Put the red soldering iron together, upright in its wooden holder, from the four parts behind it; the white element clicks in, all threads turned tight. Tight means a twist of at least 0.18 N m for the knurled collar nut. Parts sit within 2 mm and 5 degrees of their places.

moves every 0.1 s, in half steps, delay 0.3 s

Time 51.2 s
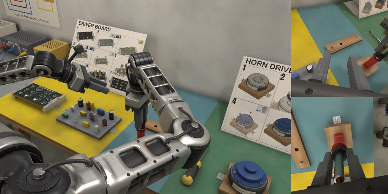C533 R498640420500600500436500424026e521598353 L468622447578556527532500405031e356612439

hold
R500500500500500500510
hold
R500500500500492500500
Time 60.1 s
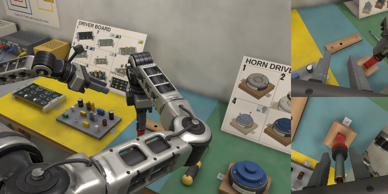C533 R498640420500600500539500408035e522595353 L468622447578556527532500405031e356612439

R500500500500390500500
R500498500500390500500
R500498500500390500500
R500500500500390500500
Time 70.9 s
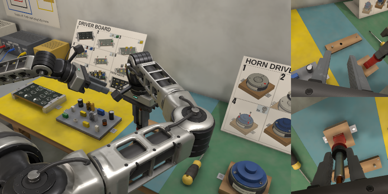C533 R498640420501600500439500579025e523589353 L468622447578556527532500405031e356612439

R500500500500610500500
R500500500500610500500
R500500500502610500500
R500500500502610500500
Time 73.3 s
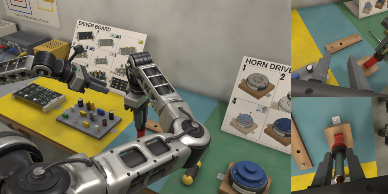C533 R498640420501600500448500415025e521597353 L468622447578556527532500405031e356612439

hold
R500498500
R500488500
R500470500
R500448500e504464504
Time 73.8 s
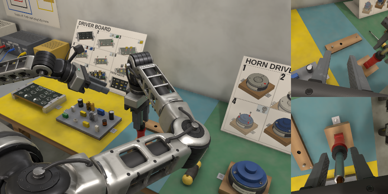C533 R498640420501600500446500416040e521597353 L468622447578556527532500405031e356612439

R500430500e506444502
R500422498e504430504
R502422496e502426498
R516432487e509430486
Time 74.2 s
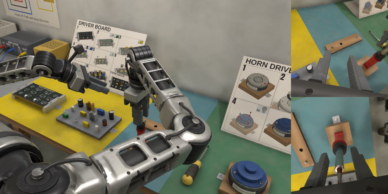C533 R498632420501600500446500416040e522590354 L468622447578556527532500405031e356612439

R535446471e519440467
R556464452e532468449
R568482440e538492435
R570490439
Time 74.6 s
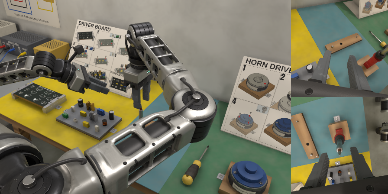C533 R500616418501600500446500416040e524575350 L468622447578556527532500405031e356612439

R564492442e528490437
R548494458e518484453
R529496475e509488470
R514498489
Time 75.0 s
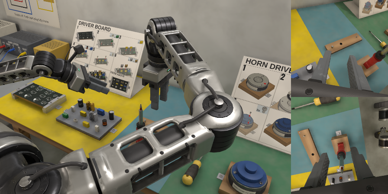C533 R515612405500600500446500416040e532573336 L468622447578556527532500405031e356612439

hold
hold
hold
hold
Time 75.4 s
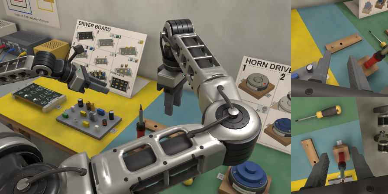C533 R520611400500600500446500416040e533571331 L468622447578556527532500405031e356612439

hold
hold
hold
hold
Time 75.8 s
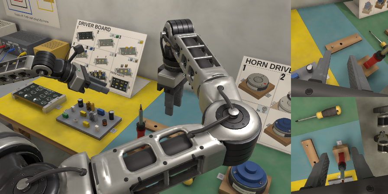C533 R520611400501600500446500416040e533571331 L468622447578556527532500405031e356612439

hold
hold
hold
hold
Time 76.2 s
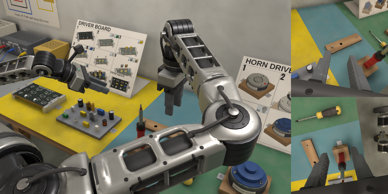C533 R520611400501600500446500416040e533571331 L468622447578556527532500405031e356612439

done
